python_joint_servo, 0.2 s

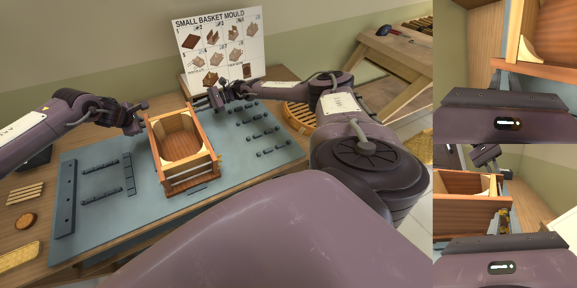R joints 65 59 -96 64 -1 61 -129, 608 -275 127, 33 91 -26, 94 -29 19, 19. L joints 85 15 -96 71 -49 -11 -143, 652 -48 131, 43 -35 -83, -85 16 -50, 16. Torso joints 740. Base. Head -35 56. Camera 115 -43 639, 46 -32 -83, -57 -82 0
right.servo_j([1.135, 1.035, -1.673, 1.121, -0.019, 1.058, -2.258])
right.gripper.move(0.019)
left.servo_j([1.487, 0.265, -1.677, 1.240, -0.851, -0.193, -2.489])
left.gripper.move(0.016)
torso.move(0.740)
base.move(0.000, 0.000, 0.000)
head.move(-0.608, 0.975)

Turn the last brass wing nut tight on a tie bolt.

right.servo_j([1.104, 1.032, -1.606, 1.114, -0.104, 1.064, -2.069])
left.servo_j([1.487, 0.266, -1.677, 1.241, -0.851, -0.194, -2.489])
left.gripper.move(0.000)
head.move(-0.605, 0.975)
